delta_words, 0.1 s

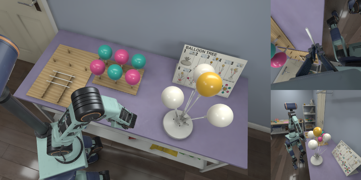R -107 1108 421, -43 83 35, -11 34 -94, 5. Base. Camera 1225, 4 87 49, 100 -5 0

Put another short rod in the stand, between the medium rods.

R right 5 up 1 near 5 tipright 1 close 5
